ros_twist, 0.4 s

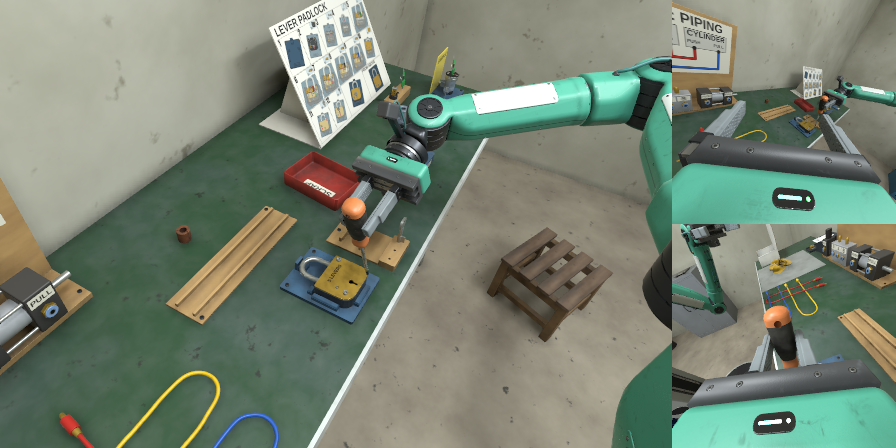R 450 -379 201, 36 85 -38, 89 -44 -14, 32. L 506 68 316, 42 -90 -7, -89 -43 15, 110. Base. Camera 410 115 675, 10 -71 -70, -98 -21 7

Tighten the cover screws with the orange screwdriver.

right_twist: {linear: {x: 0.001, y: -0.004, z: -0.001}, angular: {x: 0.01, y: 0.00, z: 0.60}}
right_gripper: {position: 0.000}
left_twist: {linear: {x: 0.000, y: 0.000, z: 0.000}, angular: {x: 0.00, y: 0.00, z: 0.00}}
left_gripper: {position: 0.110}
cmd_vel: {linear: {x: 0.000, y: 0.000}, angular: {z: 0.000}}
